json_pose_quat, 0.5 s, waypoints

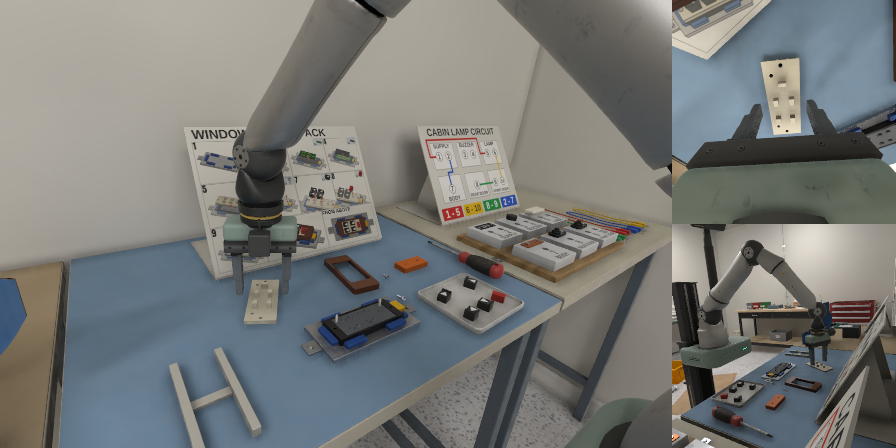R 568 111 32, 0 0 -100, -47 -88 0, 64. Camera 91 307 346, 76 -54 -36, -56 -82 6
{"arm": {"position": [0.568, 0.111, 0.032], "rotation": [0.000, -0.971, 0.240, -0.001], "gripper": 0.064}}

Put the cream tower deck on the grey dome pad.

{"arm": {"position": [0.568, 0.110, 0.014]}}
